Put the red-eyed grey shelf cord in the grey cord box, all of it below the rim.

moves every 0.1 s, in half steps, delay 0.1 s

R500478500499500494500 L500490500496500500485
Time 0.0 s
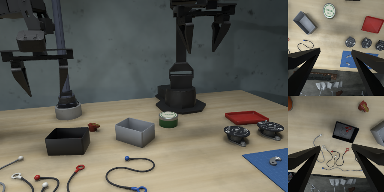C515 R439529378499600500596501529066 L540507389500600501596500529066

R482478498 L481498500496502500500
R453478497 L453510499496504500500
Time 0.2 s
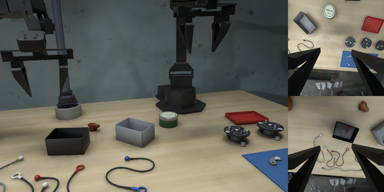C515 R439529378499600500596501529066 L540507389500600501596500529061

R419472494 L418526499496506500500
R390458488 L391538498496510500500
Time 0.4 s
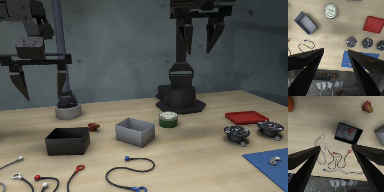C515 R436532378496600501595504529066 L536508388500600500596500528051

R371456488 L372544494496512500500
R361460489 L362550492497514501500
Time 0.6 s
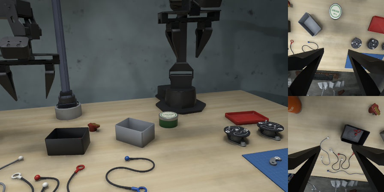C515 R428531378496600501595503530066 L528511388500600499596500527051

R364466491 L355554490497514501500
R373470489 L353556491497514501500
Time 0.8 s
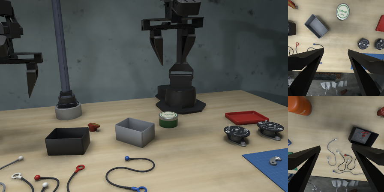C515 R417530377497600501596503529066 L517515388500600499597500524051

R389474490 L353558491497514501500
R409476491 L354558489497514501500
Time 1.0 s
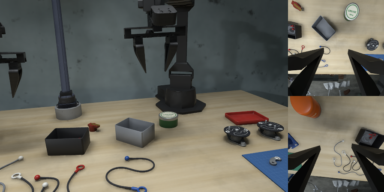C515 R407530377497600501596502530066 L506520387500600499598500520051

R436478493 L353554487494514501500
R463478496 L354552485494514501500
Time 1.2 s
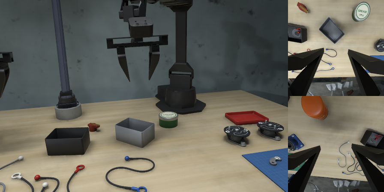C515 R400530376498600501596502529066 L495525387500600499599500517051

L354552485494514501500
L352554484494512501500
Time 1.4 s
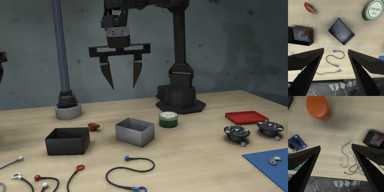C515 R397529376498600501596502529066 L482531386500600498599500513051

L352554484494512501500
L350552484494512501500
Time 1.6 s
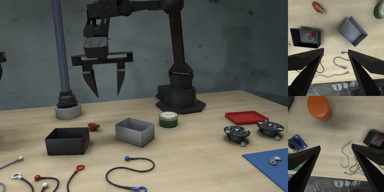C515 R397529376498600501596502529066 L473535385501600498599500511051

L359556488496512502500
L376564491495512504500
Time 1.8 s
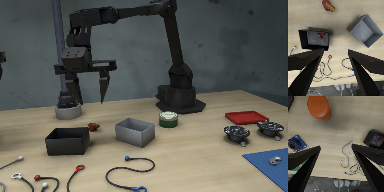C515 R397529376498600501596502529066 L462539384501600497600499508051

L409570495
L445568494
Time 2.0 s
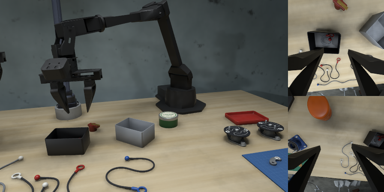C515 R397529376498600501596502529066 L453545384501600497600499504051

L473550495
L487526494496500502500
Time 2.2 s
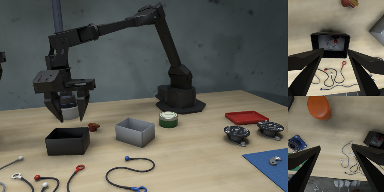C515 R397529376498600501596502529066 L449551384500600497600500503051

hold
hold
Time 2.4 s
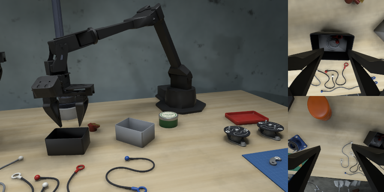C515 R397530376498600501596502529066 L449554384500600496600501503051

L496498500499500502500
L493510493503500507500
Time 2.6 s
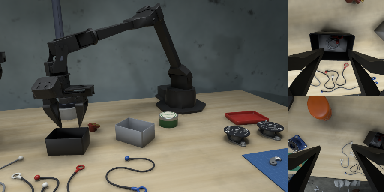C515 R397530376498600501596502529066 L449554384500600496600500503051

L487526487505498510500
L486544484505498510500
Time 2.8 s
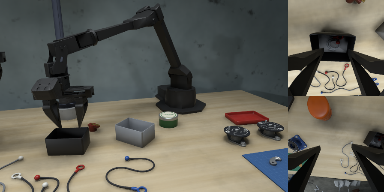C515 R397530376498600501596502529066 L448555384499600497600501503051

L489556484
L491556488
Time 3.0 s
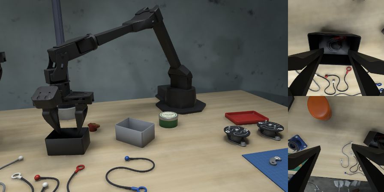C515 R397530376498600501596502529066 L448559383497600499600503504051

L495552492
L499546497
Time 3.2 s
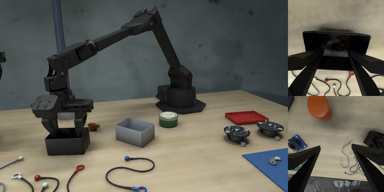C515 R397530376498600501596502529066 L447565382496600499600504504051

L499536497
L499524497
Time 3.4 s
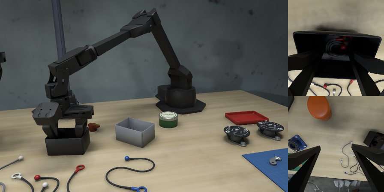C515 R397530376498600501596502529066 L447568382496600499600504504051

hold
L501510498499500502490
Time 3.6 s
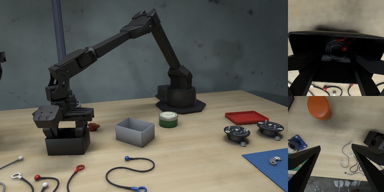C515 R397530376498600501596502529066 L447569382495600499600505504051

L501510498499500502490
L501510498500500500490
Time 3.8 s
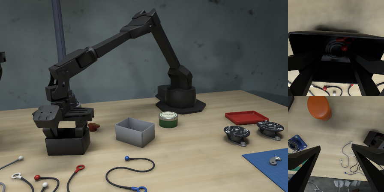C515 R397530376498600501596502529066 L447569381495600499600505505042

L499510502502500501490
L499510502502500501490
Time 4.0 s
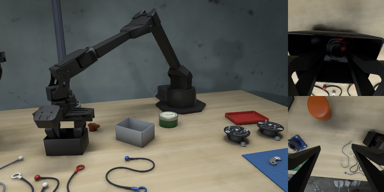C515 R397530376498600501596502529066 L447569381495600498600505504033

L498510503502500501490
L498510503502500501490
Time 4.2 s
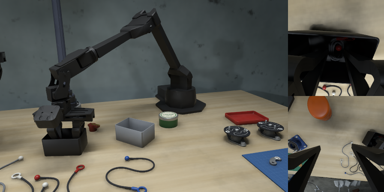C515 R397530376498600501596502529066 L447569381495600499600505505027

L497510505502500501490
L497510505502500501490
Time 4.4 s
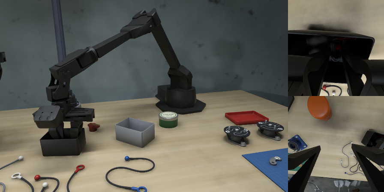C515 R397530376498600501596502529066 L447569381495600499600505505017

L497510505502500501493
L498510503502500501493
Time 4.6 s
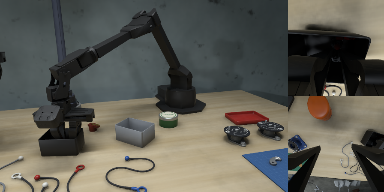C515 R397530376498600501596502529066 L447569381495600499600505505012

L498510503500500500494
L500510504500500500495
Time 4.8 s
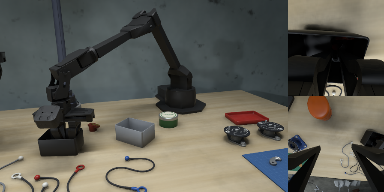C515 R397530376498600501596502529066 L447569381494600499600506505010

L499510506501502498495
L500510504501502498495
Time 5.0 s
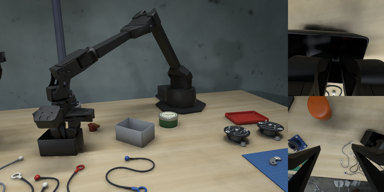C515 R397530376498600501596502529066 L447569381494600498600506505010

L499510506501500498495
hold
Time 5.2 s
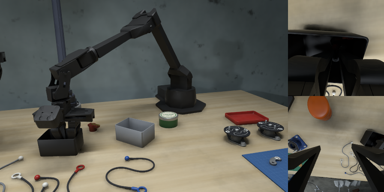C515 R397530376498600501596502529066 L447569381494600498600506505009

hold
hold
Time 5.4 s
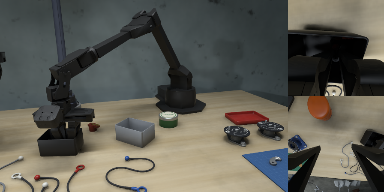C515 R397530376498600501596502529066 L447569381494600498600506505009

hold
L499472502502502501500
L498434499500500500500
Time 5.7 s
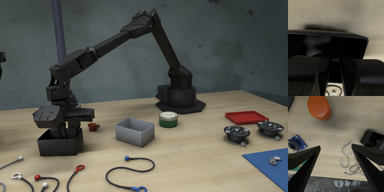C515 R397530376498600501596502529066 L447569381494600498600506505009

L498390496499496502500
L495350490497488505500
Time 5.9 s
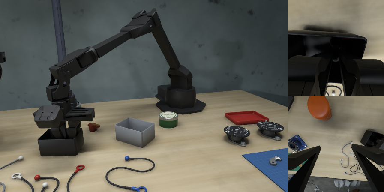C515 R397530376498600501596502529066 L448568382497600501600503505009

L500318488493472507500
L511306493492454509500
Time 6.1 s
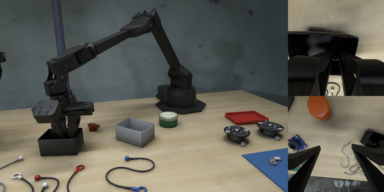C515 R397530376498600501596502529066 L448563382498600502600502507009

L543332506492440509500
L578370518494432510500
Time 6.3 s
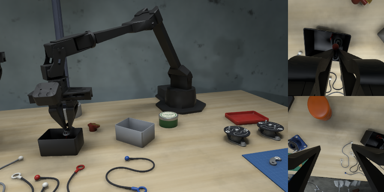C515 R397530376498600501596502529066 L448552382498600502599502517009

L610410528494432510500
L631442536495432508500
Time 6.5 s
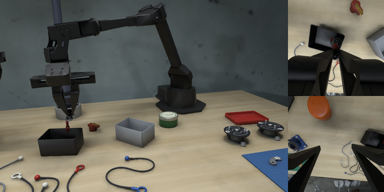C515 R397530376498600501596502529066 L452544383497600501594503534009

L638462539495434508500
L639472541495436508500
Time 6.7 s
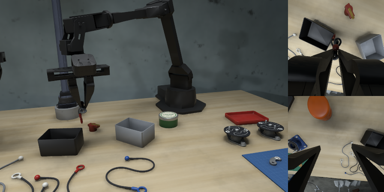C515 R397530376498600501596502529066 L462541386496600501586503550008

L633476540496438507500
L622476535496442507500
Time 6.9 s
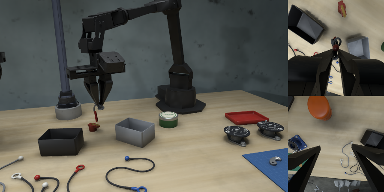C515 R397530376498600501596502529066 L473541389496600500577503564008

L604476529496448507500
L584478524496458507500
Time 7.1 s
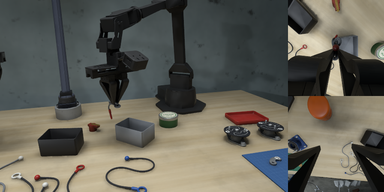C515 R397529376498600501596502529066 L483541392496600500566503575008

L556478516494472506500
hold
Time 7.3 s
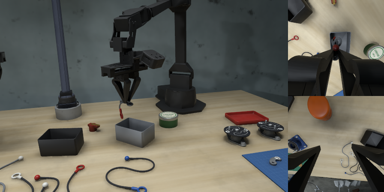C515 R397529376498600501596502529066 L490541394495600500556503583008

hold
hold
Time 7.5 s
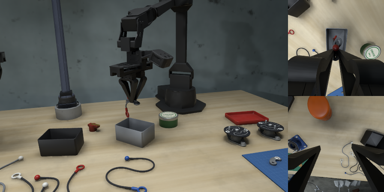C515 R397529376498600501596502529066 L493541395495600500552503585008

hold
hold
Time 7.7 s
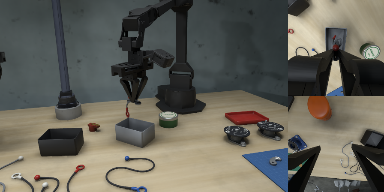C515 R397529376498600501596502529066 L494541395495600500552503586008

hold
hold
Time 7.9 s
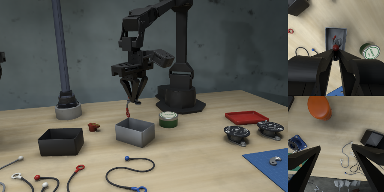C515 R397529376498600501596502529066 L494541395495600500552503586008

L507508500494494501500
L509538501496494500500
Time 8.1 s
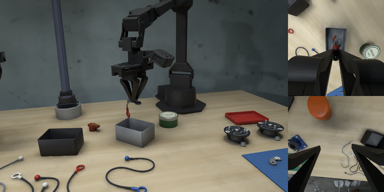C515 R397529376498600501596502529066 L494541395495600500552503586008

L509566501497494498500
L506586499498494496500
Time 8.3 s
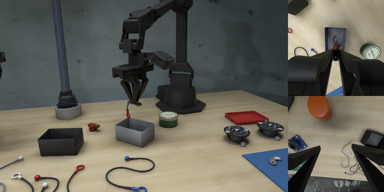C515 R397529376498600501596502529066 L494543395495600499551503586008

L504600498
L501600498
